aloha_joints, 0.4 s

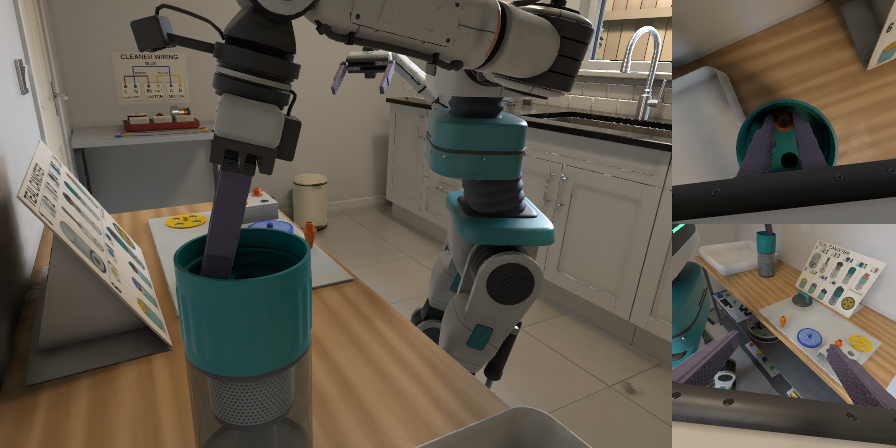R joints -13 58 44 124 -53 91 -43, 314 -262 336, 19 85 -48, 97 -24 -4, 128. L joints 79 86 -67 61 -94 86 -10, 405 719 234, 24 7 -97, 29 -96 0, 26. Torso joints 387. Camera 261 1101 429, 8 -94 -34, -100 -9 1
[1.383, 1.509, -1.167, 1.057, -1.648, 1.502, -0.168, 0.20, -0.236, 1.006, 0.770, 2.156, -0.919, 1.593, -0.744, 1.00, 0.387]

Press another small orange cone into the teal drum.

[1.425, 1.493, -1.132, 1.044, -1.691, 1.569, -0.172, 0.20, -0.236, 1.004, 0.770, 2.156, -0.919, 1.594, -0.745, 1.00, 0.387]
